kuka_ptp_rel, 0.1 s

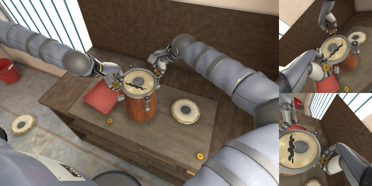R joints 99 32 -103 87 95 -46 5, 612 -63 297, 0 0 -100, 65 76 -1, 19, tips 15 30 124, 24 63 126, 6 64 125, -10 43 56, -22 42 51. L joints 104 38 -104 128 57 -74 87, 466 78 297, 0 0 -100, -98 17 0, 19, tips 15 -30 124, 24 -64 126, 6 -64 125, -10 -42 56, -22 -42 51. Torso joints 750. Base. Camera 143 -209 789, 53 29 -80, 43 -90 -4

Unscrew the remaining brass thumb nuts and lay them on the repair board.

R: PTP_REL {A1 -3.57, A2 -1.38, A3 5.52, A4 -4.53, A5 4.06, A6 -5.72, A7 -13.42}
R: GRIP(4.3)
L: PTP_REL {A1 -0.19, A2 -3.23, A3 0.47, A4 -1.26, A5 1.62, A6 -6.28, A7 9.06}
L: GRIP(4.4)
